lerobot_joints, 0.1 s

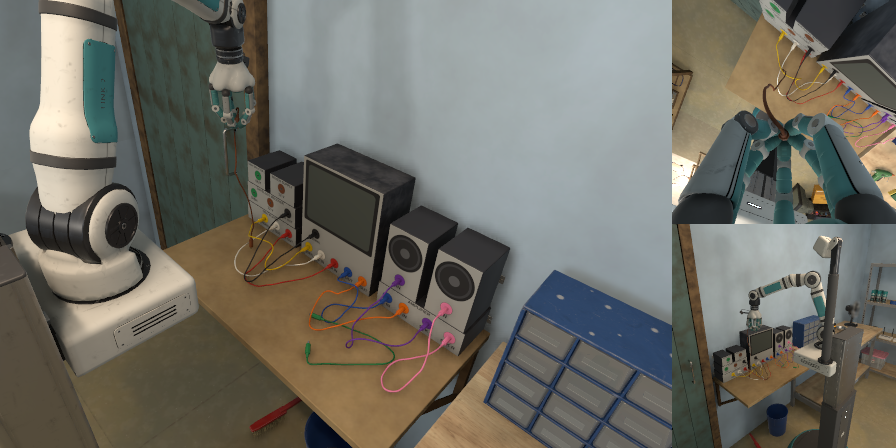R joints -30 12 100 0 65 139, 510 255 452, 6 2 -100, -33 -94 -4, 11, tips 0 -15 144, 14 -5 144, 8 8 146, -8 11 144, -10 -4 145. Torso joints 894. Base. Camera -96 -623 853, 63 55 -55, 69 -72 7
{"j1.pos": -29.6, "j2.pos": 11.6, "j3.pos": 100.3, "j4.pos": -0.5, "j5.pos": 64.5, "j6.pos": 138.8, "grip.pos": 7, "thumb_x.pos": 0.0, "thumb_y.pos": -15.4, "thumb_z.pos": 143.9, "index_x.pos": 14.1, "index_y.pos": -4.5, "index_z.pos": 144.2, "middle_x.pos": 7.6, "middle_y.pos": 8.5, "middle_z.pos": 145.7, "ring_x.pos": -7.5, "ring_y.pos": 10.8, "ring_z.pos": 143.8, "little_x.pos": -10.2, "little_y.pos": -3.8, "little_z.pos": 145.1, "t1.pos": 893.5, "forward.pos": 0.0, "left.pos": 0.0, "turn_left.pos": 0.0}

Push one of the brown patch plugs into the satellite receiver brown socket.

{"j1.pos": -28.9, "j2.pos": 11.0, "j3.pos": 98.2, "j4.pos": -0.1, "j5.pos": 65.7, "j6.pos": 137.9, "grip.pos": 0, "thumb_x.pos": 2.0, "thumb_y.pos": -1.4, "thumb_z.pos": 134.9, "index_x.pos": -10.9, "index_y.pos": -8.3, "index_z.pos": 128.2, "middle_x.pos": -16.3, "middle_y.pos": -14.5, "middle_z.pos": 119.7, "ring_x.pos": 0.1, "ring_y.pos": 2.8, "ring_z.pos": 138.1, "little_x.pos": 15.9, "little_y.pos": 11.3, "little_z.pos": 121.1, "t1.pos": 893.6, "forward.pos": 0.1, "left.pos": 0.1, "turn_left.pos": 0.0}
